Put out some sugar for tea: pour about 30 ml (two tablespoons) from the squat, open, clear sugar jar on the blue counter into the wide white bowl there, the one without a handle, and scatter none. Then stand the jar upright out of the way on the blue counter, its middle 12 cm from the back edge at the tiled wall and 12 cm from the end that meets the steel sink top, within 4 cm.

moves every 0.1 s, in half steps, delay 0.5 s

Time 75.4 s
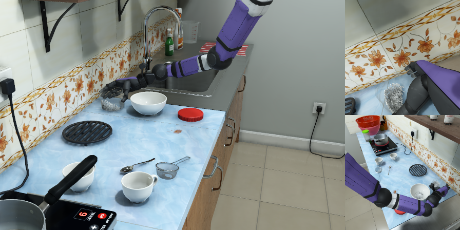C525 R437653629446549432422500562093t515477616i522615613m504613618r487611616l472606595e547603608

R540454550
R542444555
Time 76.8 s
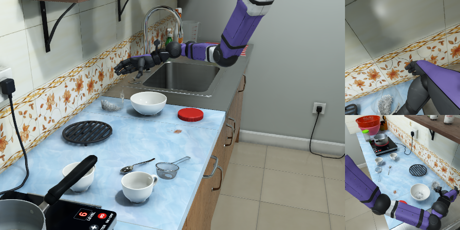C525 R451633647446549432422500562093t515478616i522615612m504617616r487617613l472612590e554602615

hold
hold
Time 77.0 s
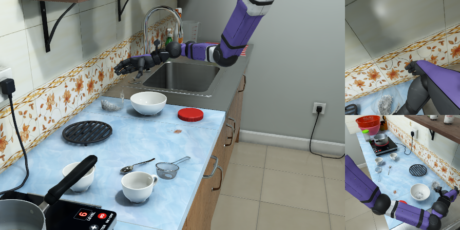C525 R451633647446549432422500562093t515478616i522615612m504617616r487617613l472612590e554602615

hold
hold
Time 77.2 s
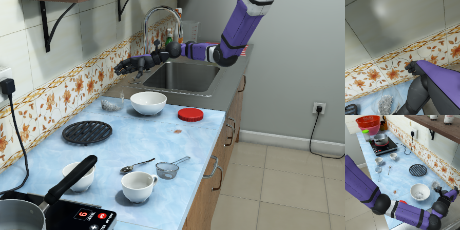C525 R451633647446549432422500562093t515478616i522615612m504617616r487617613l472612590e554602615

hold
hold
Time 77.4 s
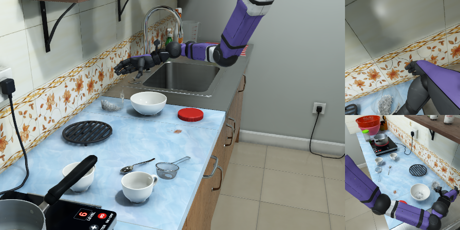C525 R451633647446549432422500562093t515478616i522615612m504617616r487617613l472612590e554602615

hold
hold
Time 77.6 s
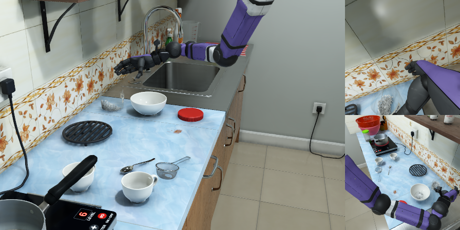C525 R451633647446549432422500562093t515478616i522615612m504617616r487617613l472612590e554602615

hold
hold
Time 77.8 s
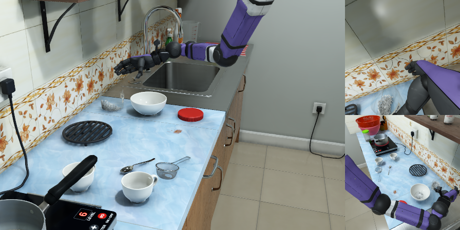C525 R451633647446549432422500562093t515478616i522615612m504617616r487617613l472612590e554602615

hold
hold
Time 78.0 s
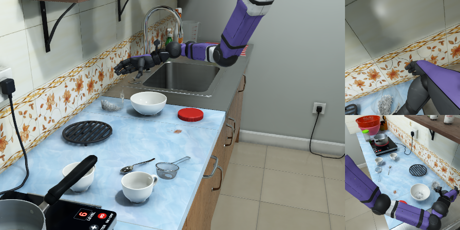C525 R451633647446549432422500562093t515478616i522615612m504617616r487617613l472612590e554602615

done
